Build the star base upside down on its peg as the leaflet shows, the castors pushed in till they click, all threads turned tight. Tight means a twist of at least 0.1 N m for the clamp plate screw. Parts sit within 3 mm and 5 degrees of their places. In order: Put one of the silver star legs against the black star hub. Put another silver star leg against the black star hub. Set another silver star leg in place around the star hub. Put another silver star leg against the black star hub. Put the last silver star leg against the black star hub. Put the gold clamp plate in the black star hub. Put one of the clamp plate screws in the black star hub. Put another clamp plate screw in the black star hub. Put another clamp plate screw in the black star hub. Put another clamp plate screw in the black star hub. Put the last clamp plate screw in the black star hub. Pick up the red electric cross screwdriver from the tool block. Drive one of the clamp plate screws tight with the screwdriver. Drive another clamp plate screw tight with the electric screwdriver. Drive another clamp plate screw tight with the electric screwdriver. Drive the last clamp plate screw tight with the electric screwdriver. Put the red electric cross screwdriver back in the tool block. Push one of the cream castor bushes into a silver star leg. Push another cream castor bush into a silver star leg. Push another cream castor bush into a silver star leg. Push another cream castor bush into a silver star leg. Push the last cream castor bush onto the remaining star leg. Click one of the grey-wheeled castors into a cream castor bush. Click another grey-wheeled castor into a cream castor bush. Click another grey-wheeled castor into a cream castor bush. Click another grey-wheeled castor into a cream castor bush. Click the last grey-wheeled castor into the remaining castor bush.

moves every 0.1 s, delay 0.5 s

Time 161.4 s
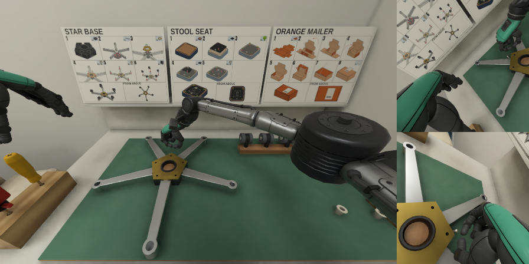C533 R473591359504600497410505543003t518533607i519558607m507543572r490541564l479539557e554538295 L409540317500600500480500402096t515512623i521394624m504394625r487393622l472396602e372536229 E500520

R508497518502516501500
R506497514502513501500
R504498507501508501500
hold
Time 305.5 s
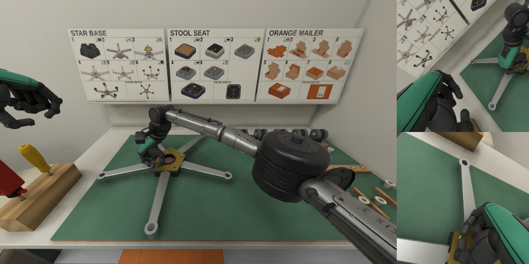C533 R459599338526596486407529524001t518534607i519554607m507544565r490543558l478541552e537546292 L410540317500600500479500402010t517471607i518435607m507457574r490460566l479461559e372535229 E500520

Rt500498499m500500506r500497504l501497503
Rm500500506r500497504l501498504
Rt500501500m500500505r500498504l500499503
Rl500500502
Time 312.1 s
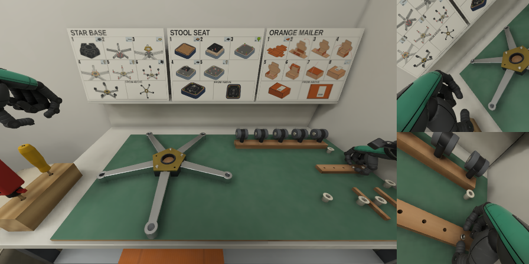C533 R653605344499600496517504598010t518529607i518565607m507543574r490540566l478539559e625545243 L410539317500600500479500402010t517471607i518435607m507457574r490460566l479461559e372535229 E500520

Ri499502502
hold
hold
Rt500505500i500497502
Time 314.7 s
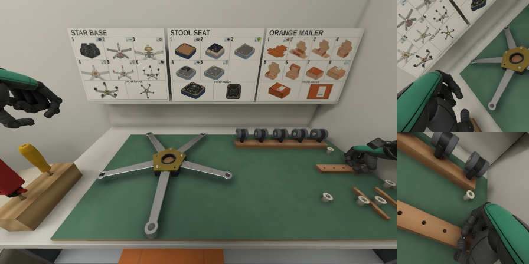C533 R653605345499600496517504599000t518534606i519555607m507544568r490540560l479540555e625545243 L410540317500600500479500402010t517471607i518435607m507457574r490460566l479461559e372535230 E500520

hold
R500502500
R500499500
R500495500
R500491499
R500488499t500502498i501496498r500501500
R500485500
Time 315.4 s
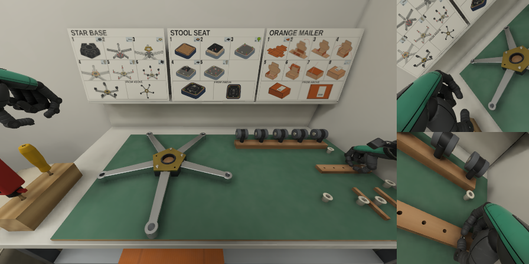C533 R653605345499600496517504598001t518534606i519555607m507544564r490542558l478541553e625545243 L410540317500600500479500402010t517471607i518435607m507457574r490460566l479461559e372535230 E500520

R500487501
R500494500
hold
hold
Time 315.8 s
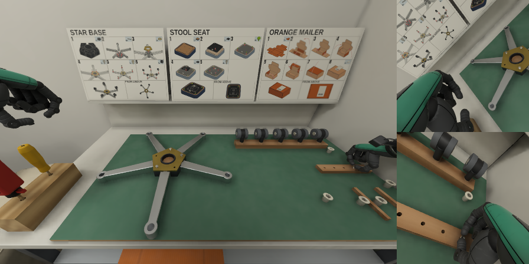C533 R653603344499600495517505598001t518534607i519555607m507544564r490542558l478541553e625544243 L410539317500600500479500402010t517471607i518435607m507457574r490460566l479461559e372535229 E500520

hold
hold
R487491500500498500500
R473485500500494500500
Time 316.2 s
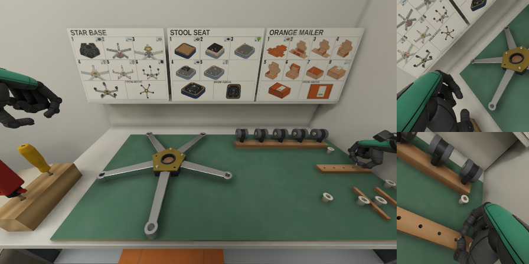C533 R653599344499600495517505598001t518534607i519555607m507544564r490542558l478541553e625544242 L410539317500600500479500402010t517471607i518435607m507457574r490460566l479461559e372535229 E500520

R460487499500490500500
R450494498499488501500
R445498498499487500500
R445500499500487500500
R444500499500486501500
R444500498499486501500
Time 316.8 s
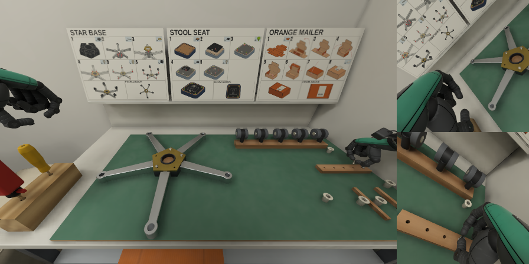C533 R647596344500600495513505599001t518534607i519555608m507544564r490542558l478541553e626543240 L410539317500600500479500402010t517471607i518435607m507457574r490460566l479461559e372535229 E500520

R445500498499487501500e499497507
R445500499500487501500
R445499499500487500500
R445500499499487500500
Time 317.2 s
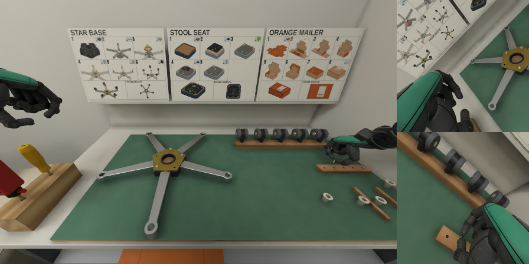C533 R625594343501600495494505600001t518534607i519555608m507544564r490542558l478541553e626543237 L410539317500600500479500402010t517471607i518435607m507457574r490460566l479461559e372535229 E500520

R445500499500486501500
R445500499500486501500
R445499499500487500500
R445499499500487500500
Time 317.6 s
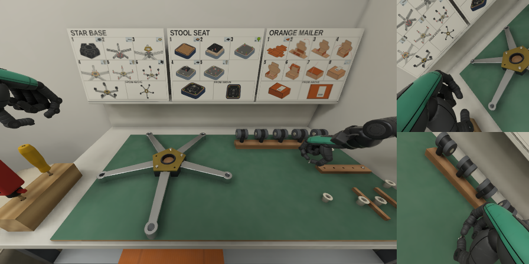C533 R601594343502600495474505596001t518534607i519555608m507544564r490542558l478541553e626542240 L410540317500600500479500402010t517471607i518435607m507457574r490460566l479461559e372535229 E500520

R444500498500487501500e487499527
R445500498500487501500
R445499498500487500500
R445500498500487500500
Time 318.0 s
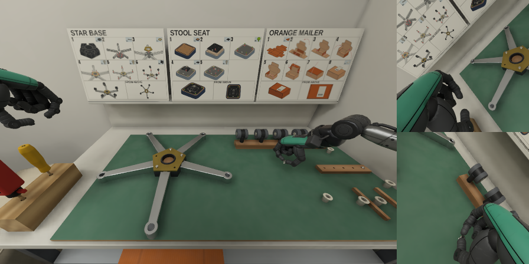C533 R577594342503600495455506589001t518534607i519555608m507544564r490542558l478541553e624543247 L410540317500600500479500402010t517471607i518435607m507457574r490460566l479461559e372535229 E500520

R445500499500487500500
R445500499500487500500t498502498e475500530
R445499499500487501500e472499530
R445499499500487501500e469501529
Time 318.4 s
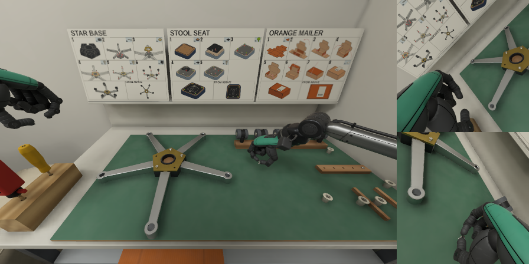C533 R553594341504600495439506579001t518534607i519555608m507544564r490542558l478541553e618544258 L410540317500600500479500402010t517471607i518435607m507457574r490460566l479461559e372535229 E500520

R445499498500487500500e466502528
R445499498500487500500e463502526
R445500498500486501500e460502524
R446500498500487501500
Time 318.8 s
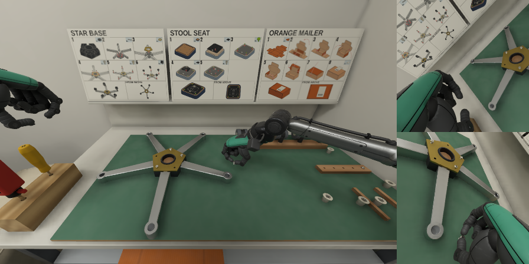C533 R529595340505600496424507565001t518534607i519555608m507544564r490542558l478541553e608545272 L410540317500600500479500402010t517471607i518435607m507457574r490460566l479461559e372535229 E500520

R449500499501488500500
R454501499501489500500
R463503499501491501500
R473505499500494501500
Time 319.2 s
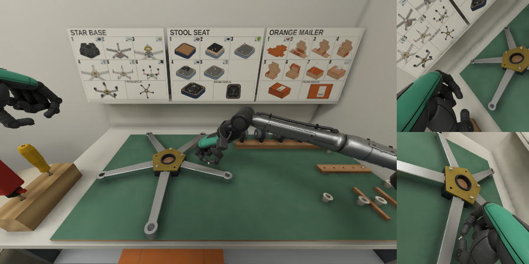C533 R505594340506600496413507549001t516534606i519555608m507544564r490542558l478541553e593545284 L410540317500600500479500402010t517471607i518435607m507457574r490460566l479461559e372535229 E500520

R486504499500497501500
hold
hold
hold
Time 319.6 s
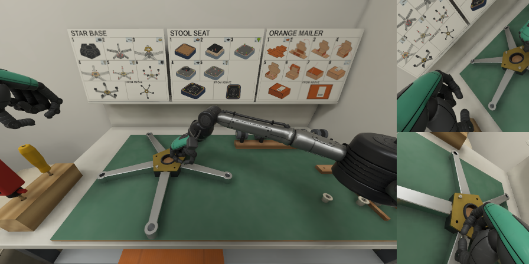C533 R483595339507600497405508531001t516534606i519555608m507544564r490542558l478541553e575547292 L410540317500600500479500402010t517471607i518435607m507457574r490460566l479461559e372535229 E500520

hold
R500501499
R501503498t501502499
R501504498
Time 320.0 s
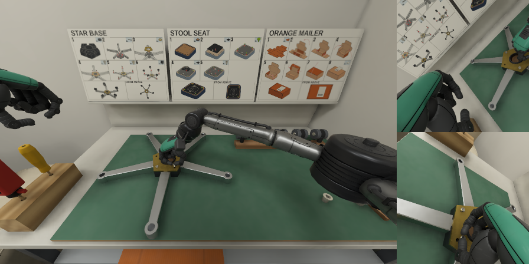C533 R475596339506600498404507526001t516534606i519555608m507544564r490542558l478541553e568548293 L410540317500600500479500402010t517471607i518435607m507457574r490460566l479461559e372535229 E500520

R501504499
hold
hold
hold
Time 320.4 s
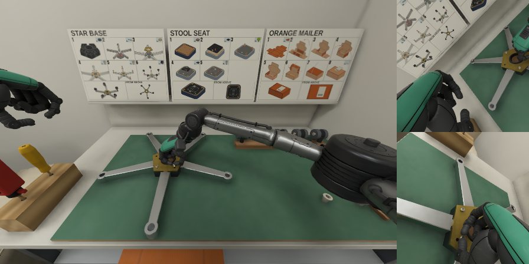C533 R475596339506600498404506526001t516534606i519555608m507544564r490542558l478541553e569548293 L410540317500600500479500402010t517471607i518435607m507457574r490460566l479461559e372535229 E500520

R500497500e500494501
R500493500e500493501
R500490500
R500490500
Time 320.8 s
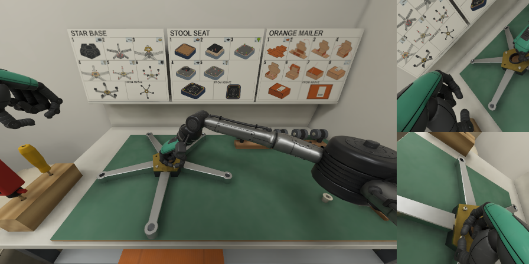C533 R475598338506600498404506526001t517534607i519555608m507544564r490542558l478541553e569549293 L410540317500600500479500402010t517471607i518435607m507457574r490460566l479461559e372535229 E500520

R500490500
R500491501
R500494500
hold
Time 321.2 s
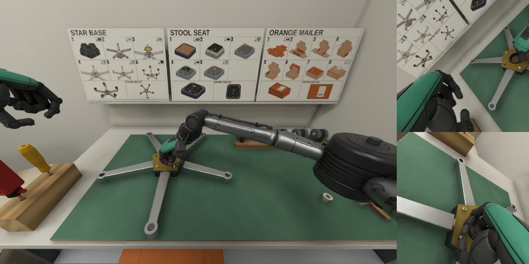C533 R475597338506600498404506526001t517534607i519555608m507544564r490542558l478541553e569547293 L410540317500600500479500402010t517471607i518435607m507457574r490460566l479461559e372535229 E500520

R500499500
hold
R500500500
R500504499
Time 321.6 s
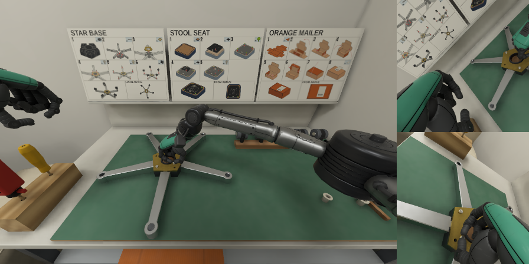C533 R475593338506600498404506526001t517534607i519555608m507544564r490542558l478541553e569546293 L410540317500600500479500402010t517471607i518435607m507457574r490460566l479461559e372535229 E500520

R500507499
R501509499
R501508499
R500505499
R500501499
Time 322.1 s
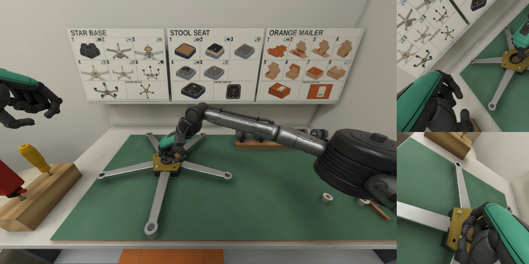C533 R475592338506600498404506526001t517534607i519555608m507544564r490542558l478541553e569546293 L410540317500600500479500402010t517471607i518435607m507457574r490460566l479461559e372535229 E500520

hold
hold
R500502500
R500504500
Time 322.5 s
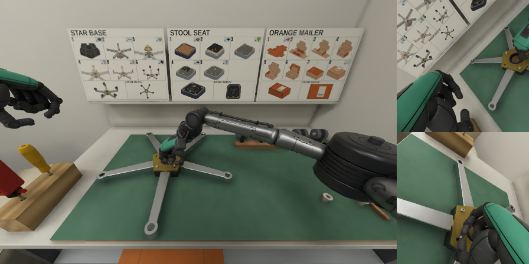C533 R476596338506600498404506526001t517534607i519555608m507544564r490542558l478541553e569547293 L410540317500600500479500402010t517471607i518435607m507457574r490460566l479461559e372535229 E500520

R500504500
R500503500
R500502499
hold
R500500500
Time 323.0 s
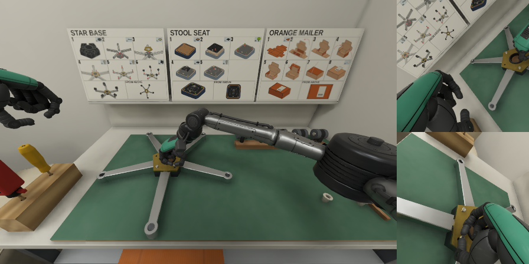C533 R476596338506600498404506526001t517534607i519555608m507544564r490542558l478541553e569548293 L410540317500600500479500402010t517471607i518435607m507457574r490460566l479461559e372535229 E500520

hold
hold
R500501500
R500503499
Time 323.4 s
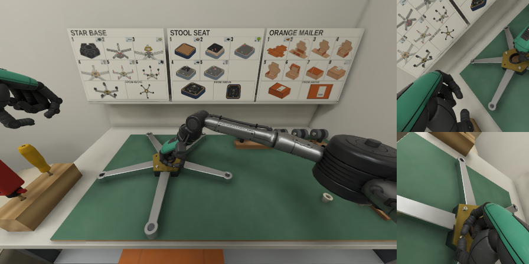C533 R475598338506600498404506526001t517534607i519555608m507544564r490542558l478541553e569549293 L410540317500600500479500402010t517471607i518435607m507457574r490460566l479461559e372535229 E500520

Rt500503498i500494498
Ri500495498
Ri501495498
Rt501503498
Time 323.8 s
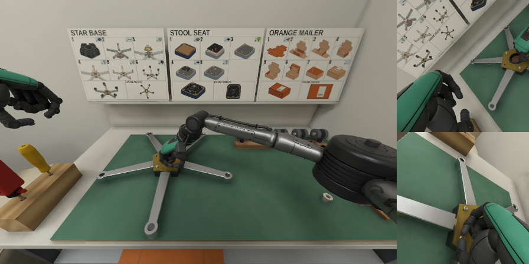C533 R475598338506600498404506526001t517534607i519555608m507544564r490542558l478541553e569549293 L410540317500600500479500402010t517471607i518435607m507457574r490460566l479461559e372535229 E500520

Rt501502499i501496498
Rt500501500i500499500
Rt500499500i500501500
Rt500498500
Rt500497500i499503500
Rt500497500i499503500
Rt500493501i499509499m500499504r500500502l500500502
Rt500496500m500499507r500500504
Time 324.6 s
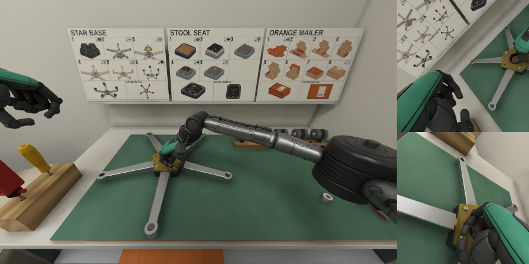C533 R475599338506600498404506526001t517534607i519555608m507544564r490542558l478541553e569549293 L410540317500600500479500402010t517471607i518435607m507457574r490460566l479461559e372535229 E500520

Rt500499500i499506500m499499507r500498506l501497503
Rm499500506l501498503
Rt501501500r500498503l501499503
Rr500500502l500500502
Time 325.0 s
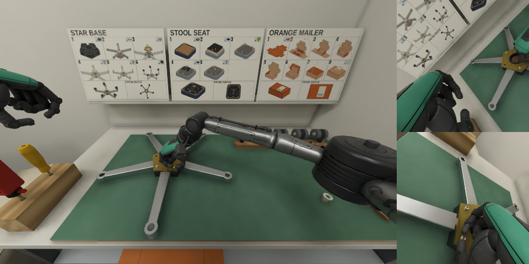C533 R475599338506600498404506526005t517531606i518558608m507544564r490542558l478541553e569549293 L410540317500600500479500402010t517471607i518435607m507457574r490460566l479461559e372535229 E500520

R500499500m500500502r500500502l500500502
R500495500
R500490500l501500502
R500484500
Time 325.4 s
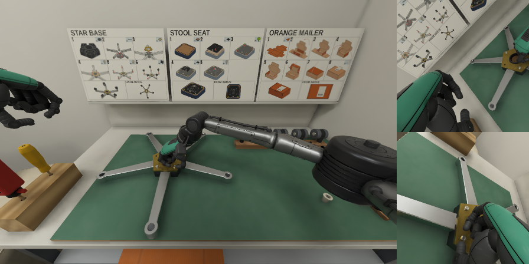C533 R475599338506600498404506526011t517528607i517565608m506543572r490540563l479539556e569549293 L410540317500600500479500402010t517471607i518435607m507457574r490460566l479461559e372535229 E500520

R501482500
R500487500
hold
hold
hold
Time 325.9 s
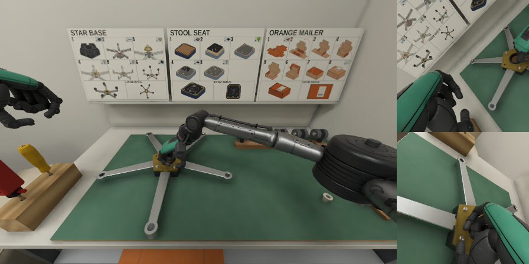C533 R475597338506600498404506526011t518528607i517566608m506543574r490540566l478539559e569548293 L410540317500600500479500402010t517471607i518435607m507457574r490460566l479461559e372535229 E500520

R515500500500505500500e515495497
R531501500500512500500
R542501501500516500500
R547501501500518500500
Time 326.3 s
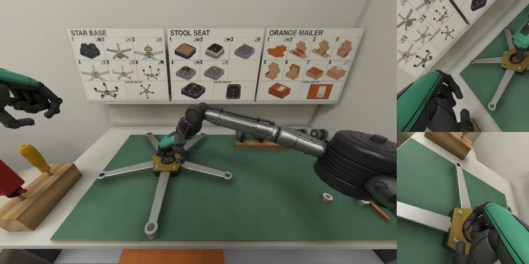C533 R475592338506600498404506526011t518528607i517566608m506543574r490540566l479539560e569546293 L410540317500600500479500402010t517471607i518435607m507457574r490460566l479461559e372535229 E500520

R549501501500518499500
R548501501500518499500e537494480
R547501501500519500500e534494479
R548501501500519500500e532496477
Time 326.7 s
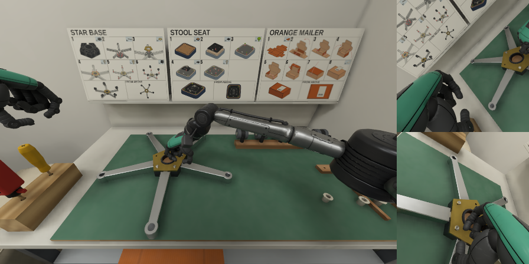C533 R484592338506600497407506537011t518528607i517566608m506543574r490540566l479539560e576545292 L410540317500600500479500402010t517471607i518435607m507457574r490460566l479461559e372535229 E500520

R549502501499518499500e529498477
R548501501499518500500e527498476
R548501501500519500500
R548500502500519499500
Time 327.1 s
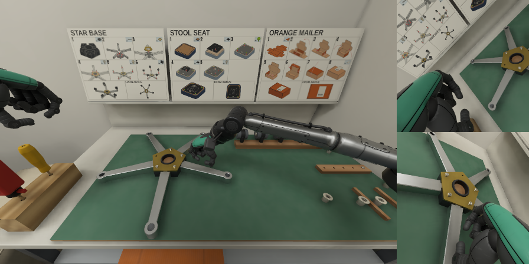C533 R505593339505600496421506561011t518528607i517566608m506543574r490540566l479539560e593544284 L410540317500600500479500402010t517471607i518435607m507457574r490460566l479461559e372535229 E500520

R548501501500518499500
R548502501500518500500
R548501501500519500500
R548501501500519499500e514496477
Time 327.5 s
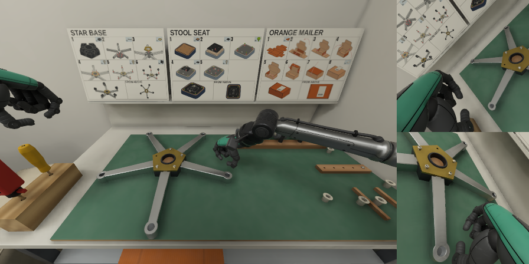C533 R526593339503600495441506580011t518528607i517566608m506543574r490540566l479539560e606542274 L410540317500600500479500402010t517471607i518435607m507457574r490460566l479461559e372535229 E500520

R548501501500518499500
R548501501500518500500
R548501501500519500500
R548501501500519499500
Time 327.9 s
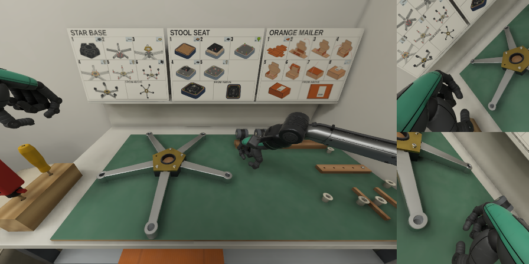C533 R547594340501600495466505594011t518528607i517566608m506543574r490540566l479539560e616543262 L410540317500600500479500402010t517471607i518435607m507457574r490460566l479461559e372535229 E500520

R548501501499519499500
R548501501500518500500
R548501501500518500500
R548501501500519499500
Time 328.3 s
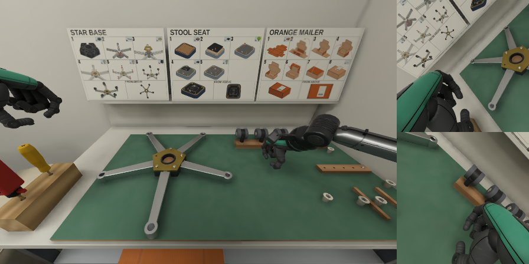C533 R568594341499600495493505600011t518528607i517566608m506543574r490540566l479539560e622542252 L410539317500600500479500402010t517471607i518435607m507457574r490460566l479461559e372535229 E500520

R548501501500519499500
R548501501500519499500
R549501501500519499500
R548501501500518500500e501497497
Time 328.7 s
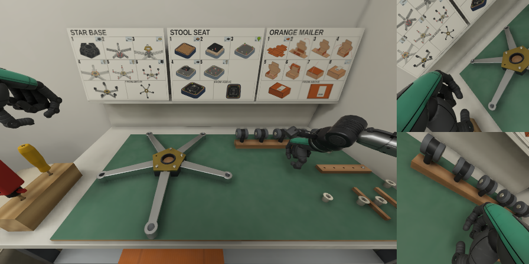C533 R588595342498600495521506598011t518528607i517566608m506543574r490540566l479539560e625542245 L410539317500600500479500402010t517471607i518435607m507457574r490460566l479461559e372535229 E500520

R548502500500518500500e500496500
R548501501500519499500
R547501501500519499500
R547501501500518499500
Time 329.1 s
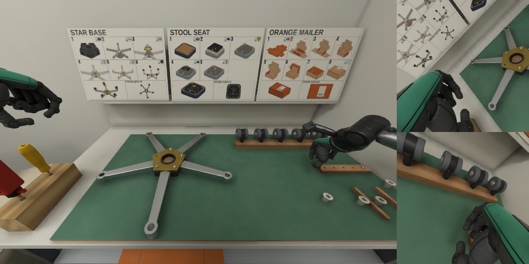C533 R609596342497600495548506588011t518528607i517566608m506543574r490540566l479539560e626542241 L410539317500600500479500402010t517471607i518435607m507457574r490460566l479461559e372535229 E500520

R548501501500519499500
R547502501500519499500
R545503501501518499500
R541505501501516499500
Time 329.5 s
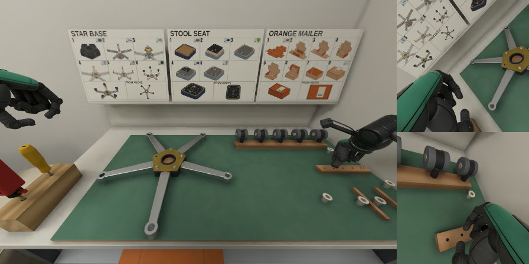C533 R630597343495600496570506571011t518528607i517566608m506543574r490540566l479539560e625542242 L410540318500600500479500402010t517471607i518435607m507457574r490460566l479461559e372535229 E500520

R530510501500511499500
R518515500500507499500
R508511500
hold
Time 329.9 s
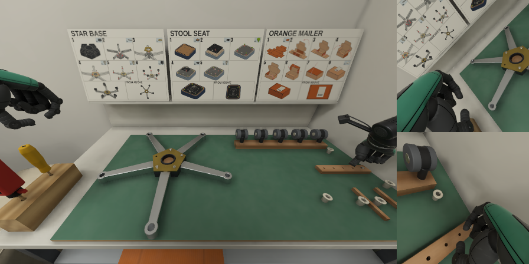C533 R651598344494600497587506549011t518528607i517566608m506543574r490540566l479539560e624543246 L410540318500600500479500402010t517471607i518435607m507457574r490460566l479461559e372535229 E500520

hold
hold
R500504500
R499508499
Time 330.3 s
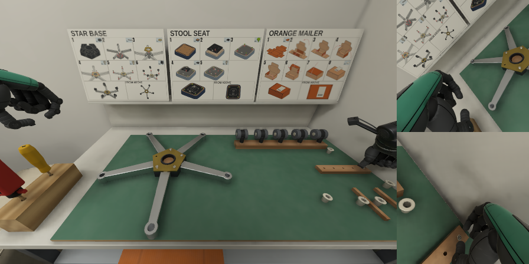C533 R662602344494600498594506535011t518528607i517566608m506543574r490540566l479539560e621544252 L410540318500600500479500402010t517471607i518435607m507457574r490460566l479461559e372535229 E500520

R499509499
R500506500
R500504500
hold
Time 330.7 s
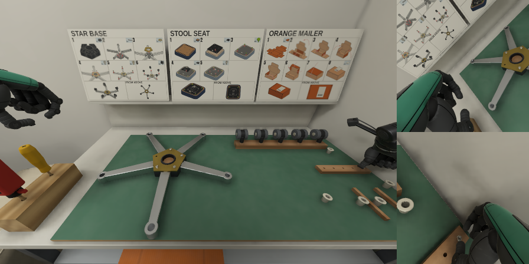C533 R663603344495600499594505535011t518528607i517566608m506543574r490540566l479539560e621545253 L410540318500600500479500402010t517471607i518435607m507457574r490460566l479461559e372535229 E500520

hold
Rt500503500i500498501
Rt500505500i500496501
hold
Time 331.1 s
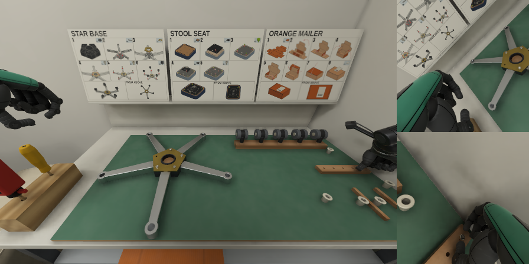C533 R663606344495600499594505535011t518528607i518565607m506543574r490540566l479539560e621546253 L410540318500600500479500402010t517471607i518435607m507457574r490460566l479461559e372535230 E500520

Ri501496501
Rt500502500i501496501
Ri501496501
Rt500502500i500496501
Rt500502500i500496501
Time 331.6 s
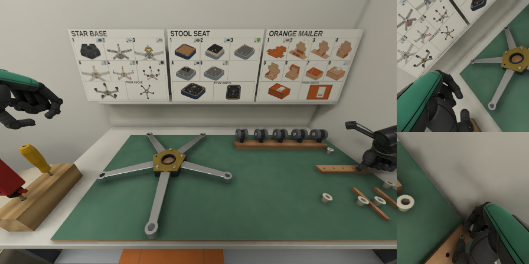C533 R663606344495600499594505535007t518531607i518564607m506543574r490540566l479539560e621546253 L410540318500600500479500402010t517471607i518435607m507457574r490460566l479461559e372535230 E500520

Rt500503500i500496501
Rt500498499i500496500
Rt500499499i500499500
Rt500502498i500498499m500500498r500500499l500501498
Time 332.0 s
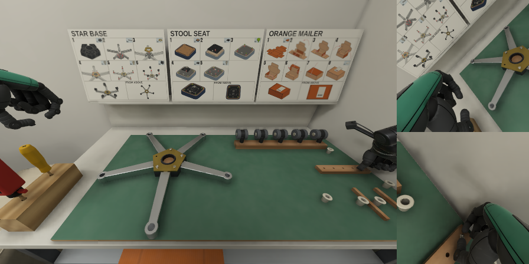C533 R663606344495600499594505535002t518534607i519559607m506543574r490540566l479539560e621546253 L410540318500600500479500402010t517471607i518435607m507457574r490460566l479461559e372535230 E500520

Ri500498498m500500497r500500497l500500497
Rt500504499i500497499m500500497
Rm500500497r500500497l501500497
Rm500500497r500500497
Rm500500497l501501498
